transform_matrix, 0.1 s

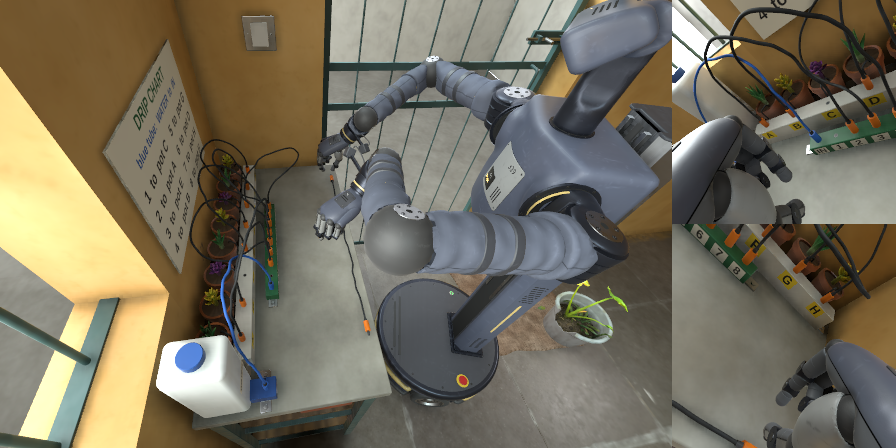R 554 -257 80, 6 -13 -99, 96 29 2, 8, tips 15 30 124, 15 63 125, 6 44 74, -10 41 66, -22 39 60. L 500 112 168, 13 12 -98, -73 -66 -18, 9, tips 15 -30 124, 15 -63 125, 6 -44 74, -10 -40 66, -22 -39 59. Base. Camera 445 585 751, 5 -66 -75, -99 -14 6
right matrix: -0.286 0.956 0.057 0.554 0.947 0.292 -0.134 -0.257 -0.145 0.016 -0.989 0.080; gripper: 0.008; thumb: 0.015 0.030 0.124; index: 0.015 0.063 0.125; middle: 0.006 0.044 0.074; ring: -0.010 0.041 0.066; little: -0.022 0.039 0.060
left matrix: 0.671 -0.731 0.125 0.500 -0.742 -0.659 0.123 0.112 -0.008 -0.175 -0.984 0.168; gripper: 0.009; thumb: 0.015 -0.030 0.124; index: 0.015 -0.063 0.125; middle: 0.006 -0.044 0.074; ring: -0.010 -0.040 0.066; little: -0.022 -0.039 0.059
base: 0.000 0.000 0.000

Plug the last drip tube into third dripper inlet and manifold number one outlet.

right matrix: -0.288 0.953 0.093 0.550 0.918 0.302 -0.255 -0.260 -0.272 0.012 -0.962 0.070; thumb: 0.015 0.031 0.124; index: 0.015 0.064 0.126; little: -0.021 0.040 0.059
left matrix: 0.617 -0.786 0.028 0.463 -0.768 -0.594 0.241 0.149 -0.173 -0.170 -0.970 0.166; thumb: 0.015 -0.029 0.124; index: 0.015 -0.064 0.126; middle: 0.006 -0.044 0.075; ring: -0.010 -0.040 0.065; little: -0.021 -0.040 0.059
